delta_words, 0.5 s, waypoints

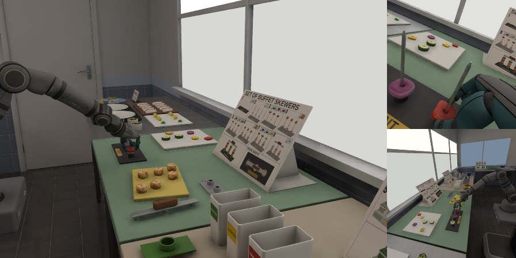R -258 426 1331, -14 91 40, 94 0 34, 19, tips 13 18 105, 13 61 106, 6 37 58. Base. Camera 473, 0 25 97, 100 1 0

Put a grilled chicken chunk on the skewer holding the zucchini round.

R down 2 tipaway 0 open 10t500493500i500507500m500500503
